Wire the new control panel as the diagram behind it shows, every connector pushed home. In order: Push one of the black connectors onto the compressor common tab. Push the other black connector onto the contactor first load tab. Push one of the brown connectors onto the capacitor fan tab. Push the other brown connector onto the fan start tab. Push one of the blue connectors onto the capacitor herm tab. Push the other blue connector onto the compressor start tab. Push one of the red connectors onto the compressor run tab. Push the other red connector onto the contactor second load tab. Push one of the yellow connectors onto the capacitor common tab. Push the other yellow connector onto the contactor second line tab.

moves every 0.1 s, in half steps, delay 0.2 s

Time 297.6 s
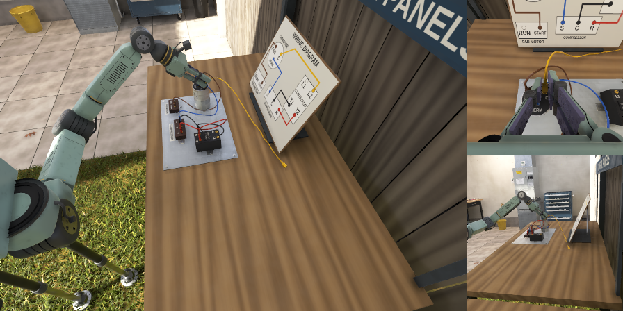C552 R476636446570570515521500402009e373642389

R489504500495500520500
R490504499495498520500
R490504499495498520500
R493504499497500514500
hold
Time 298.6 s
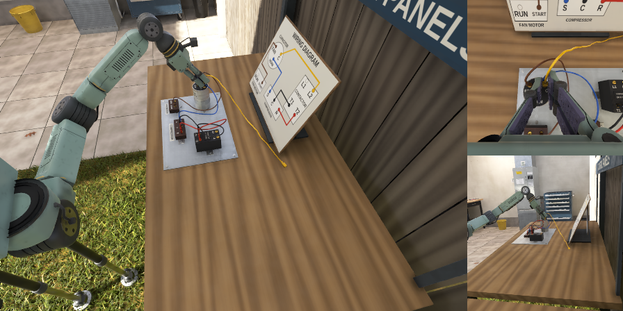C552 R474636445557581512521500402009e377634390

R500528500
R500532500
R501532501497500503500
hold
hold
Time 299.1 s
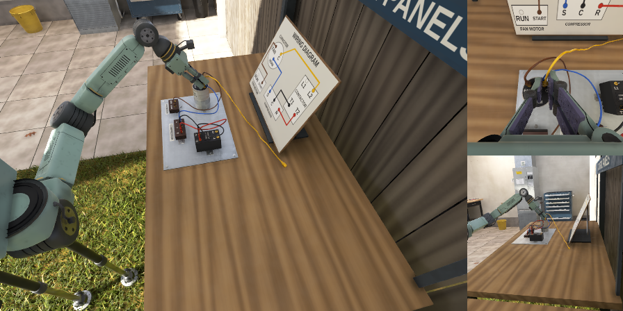C552 R473638445560579513521500402009e375636390

R501514501497500503500
R503506500497500500500
R503504500
hold
hold
R503504500500500500510
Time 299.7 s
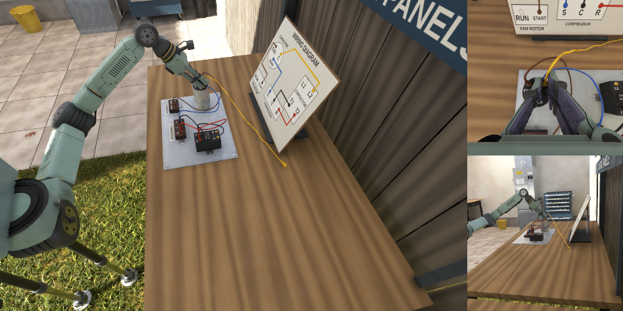C552 R473638445560579513521500402009e375636390

hold
hold
hold
hold
hold
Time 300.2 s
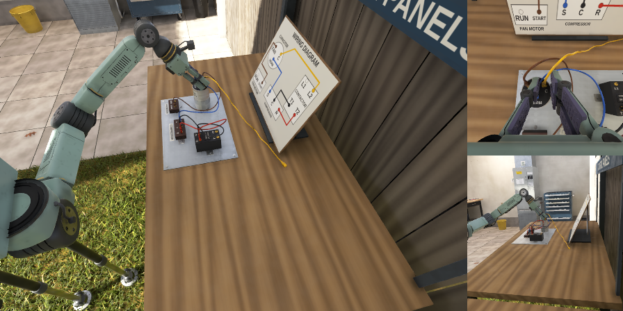C552 R474638445560579513521500402019e375636390

R493492499
R480474497
R467446493500494497500
R453418488500480497500
R474418472500464497500
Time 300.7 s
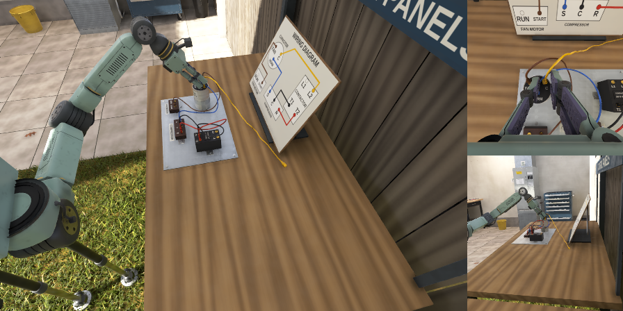C552 R470632444560578514523500403019e373633389

R522438449497454494500
R563474433494448489500e508474500
R580508424491442486500e518488504
R580530421486440483500e534492508
R577534424483440480500e548492511
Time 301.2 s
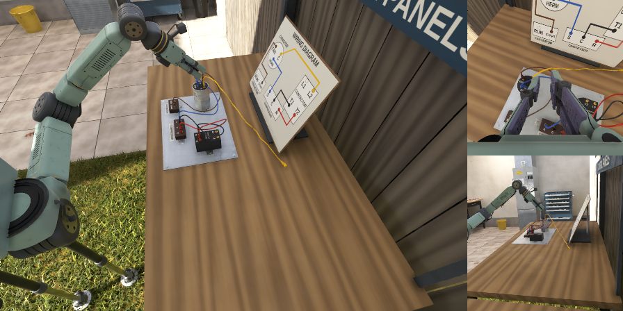C552 R477620430555575537562493422020e371624388

R576534426479440479500e560486511
R573532428473442476500e571490511
R574534427469442475500
R574534427464442476500
R574534427460444478500
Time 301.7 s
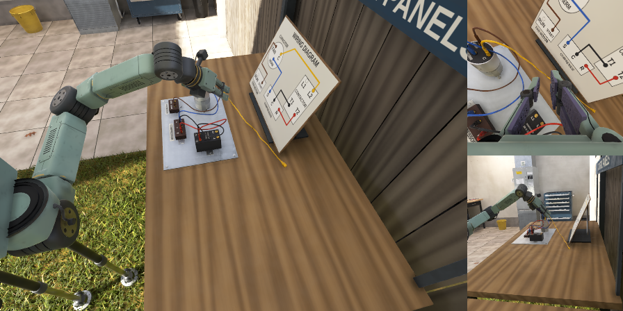C552 R498629410545575549589466470020e389622391

R573534428457444481500
R573536428453444485500
R577536424449444486500
R581538423449444489500e599492473
R583538421449446495500e594488466
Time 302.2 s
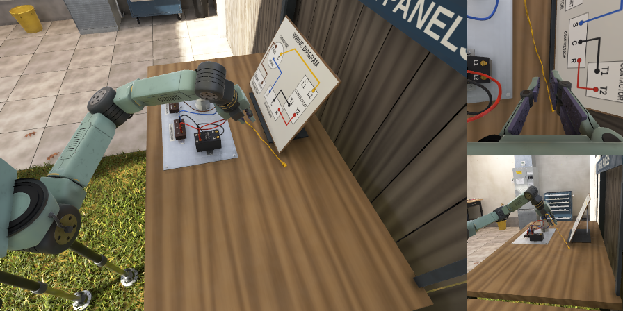C552 R518639390535586537581452535019e417623389

R577532427455454498500
R570530434462464499500
R553524449473474502500
R536516463483484500500
R521508481493492499500
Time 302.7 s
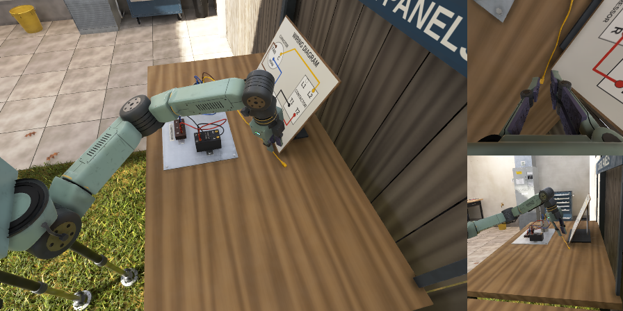C552 R538648371525596513558474578019e440623379

hold
R500500500
hold
hold
R504508504500512506500
